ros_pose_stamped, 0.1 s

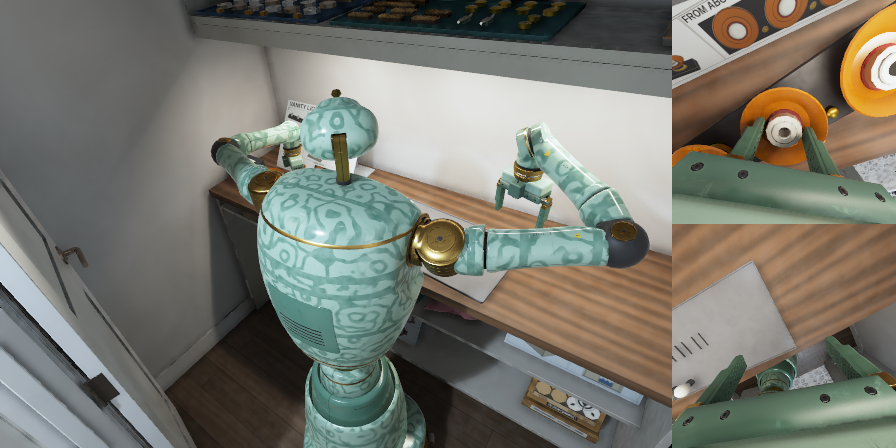R 370 -335 1087, -2 0 -100, -39 -92 1, 110. L 476 503 912, 0 -1 -100, -65 -76 1, 53. Base. Camera -541 -443 1772, 62 48 -63, 54 -83 -10
right_pose: {position: {x: 0.3704, y: -0.3355, z: 1.0871}, orientation: {x: 0.980, y: -0.200, z: -0.009, w: 0.003}}
right_gripper: {position: 0.1100}
left_pose: {position: {x: 0.4758, y: 0.5028, z: 0.9116}, orientation: {x: 0.938, y: -0.346, z: 0.001, w: 0.007}}
left_gripper: {position: 0.0530}
base: {forward: 0.0000, left: 0.0000, turn_left: 0.000}

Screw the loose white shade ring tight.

right_pose: {position: {x: 0.3702, y: -0.3354, z: 1.0872}, orientation: {x: 0.980, y: -0.200, z: -0.009, w: 0.003}}
left_pose: {position: {x: 0.4748, y: 0.5030, z: 0.9121}, orientation: {x: 0.994, y: -0.113, z: -0.001, w: 0.004}}
base: {forward: 0.0000, left: 0.0002, turn_left: 0.000}
